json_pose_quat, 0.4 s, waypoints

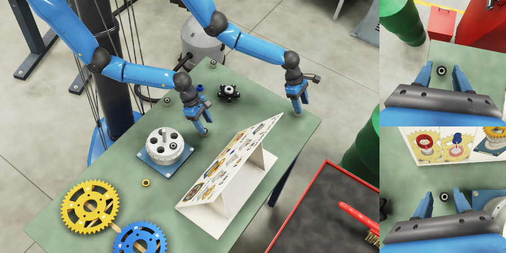R 486 203 950, 41 26 -87, 53 -85 0, 50. L 585 610 948, 44 20 -88, 41 -91 0, 50. Base. Camera 1223 -283 2179, -50 28 -82, 47 88 1
{"right": {"position": [0.486, 0.203, 0.950], "rotation": [0.070, -0.930, -0.266, -0.242], "gripper": 0.050}, "left": {"position": [0.585, 0.610, 0.948], "rotation": [0.053, -0.948, -0.201, -0.242], "gripper": 0.050}, "base": [0.000, 0.000, 0.000]}

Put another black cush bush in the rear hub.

{"right": {"position": [0.488, 0.203, 0.920]}, "left": {"position": [0.586, 0.610, 0.949]}}
